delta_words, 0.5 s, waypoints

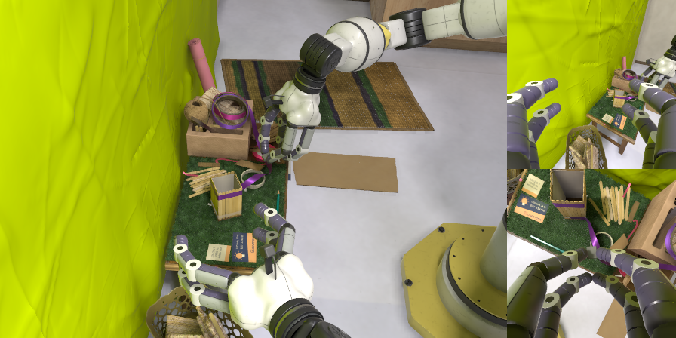R 109 1111 1214, -28 96 -9, -38 -2 92, 15, tips 29 -19 234, 29 22 235, -29 13 233, -29 -11 233. L -29 855 677, -49 22 84, 87 1 50, 147, tips 29 90 235, 29 -82 235, -29 -82 235, -29 82 235. Camera 1244, 2 70 72, 100 -3 0

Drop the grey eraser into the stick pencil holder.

R left 68 up 16 near 43 ccw 21 tipright 2 close 15t500505498i500493498m500500499r500501500 L right 0 close 40t500481500i500523500m500523500r500477500
